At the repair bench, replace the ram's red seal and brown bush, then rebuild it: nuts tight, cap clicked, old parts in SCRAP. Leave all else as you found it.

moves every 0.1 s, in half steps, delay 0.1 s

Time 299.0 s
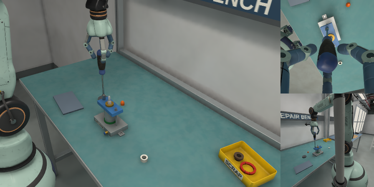C534 R468605466501600501599499488044t500470647i525515647m474515646e412525401

R500500500500394500500
R500500500500392500500
R500500500500394500500
R500500500500394500500
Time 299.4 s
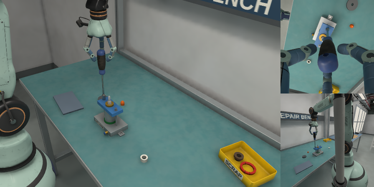C534 R468605466500600501578499563044t500470647i525515647m474515646e412525401

R500500500500394500500
R500500500500392500500
R500500500500392500500
R500500500500394500500
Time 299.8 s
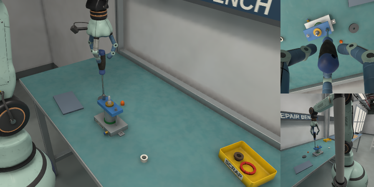C534 R468605466500600501509499600044t500470647i525515647m474515646e412525401

R500500500499394498500
R500500500499394498500
R500500500500394500500
R500500500500394500500
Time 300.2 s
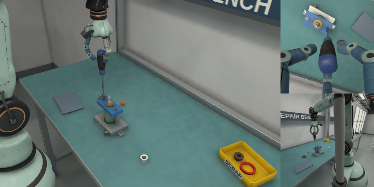C534 R468605466501600501435500576044t500470647i525515647m474515646e412525401

R500500500500392500500
R500500500500398500500
R500500500500438500500
R500500500500478500500
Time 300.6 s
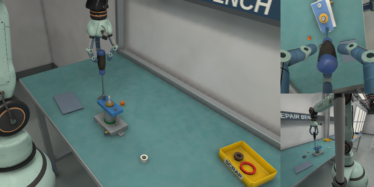C534 R468605466500600501400500508044t500470647i525515647m474515646e412525402

hold
hold
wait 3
R500502500
hold
